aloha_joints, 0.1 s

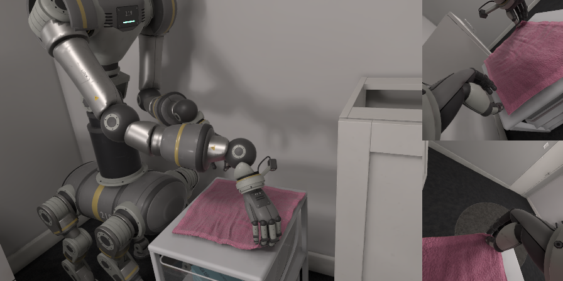R joints 54 9 -30 53 -10 -62 66, 733 -208 646, 0 0 -100, 79 -61 0, 1, tips 13 34 103, 17 47 104, 3 49 104, -10 44 102, -23 45 92. L joints 6 -5 -29 110 -31 -64 31, 478 7 680, 5 0 -100, -100 -4 -5, 28, tips 12 -19 105, 18 -60 105, 3 -60 105, -10 -60 102, -23 -62 92. Torso joints 186. Camera 1005 -783 1152, -53 76 -37, 84 53 -12
[0.105, -0.083, -0.503, 1.914, -0.536, -1.109, 0.544, 0.35, 0.012, -0.019, 0.105, 0.018, -0.060, 0.105, 0.003, -0.060, 0.105, -0.010, -0.060, 0.102, -0.023, -0.062, 0.092, 0.951, 0.165, -0.518, 0.924, -0.181, -1.080, 1.158, 0.02, 0.013, 0.034, 0.103, 0.017, 0.047, 0.104, 0.003, 0.049, 0.104, -0.010, 0.044, 0.102, -0.023, 0.045, 0.092, 0.186]

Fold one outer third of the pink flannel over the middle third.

[0.105, -0.083, -0.503, 1.914, -0.536, -1.109, 0.545, 0.35, 0.012, -0.019, 0.105, 0.018, -0.060, 0.105, 0.003, -0.060, 0.105, -0.010, -0.060, 0.102, -0.023, -0.062, 0.092, 0.953, 0.164, -0.518, 0.916, -0.181, -1.075, 1.158, 0.13, 0.013, 0.026, 0.105, 0.018, 0.054, 0.105, 0.003, 0.056, 0.105, -0.010, 0.052, 0.102, -0.023, 0.053, 0.093, 0.186]
